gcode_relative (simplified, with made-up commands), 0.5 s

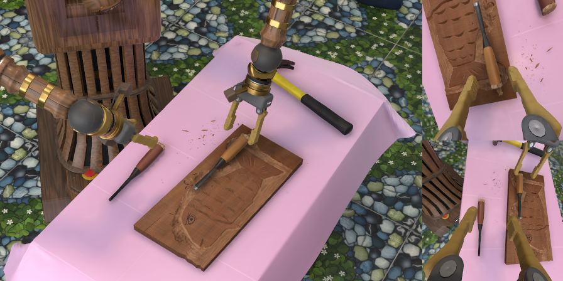R 455 61 169, -36 54 -76, 83 55 0, 60. L 413 317 80, 25 -30 -92, -76 -64 0, 60. Camera 1546 -22 1386, -64 15 -75, 20 98 2

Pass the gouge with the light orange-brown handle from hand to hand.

T2 G91 G1 X0.1 Y0.5 Z-23.9
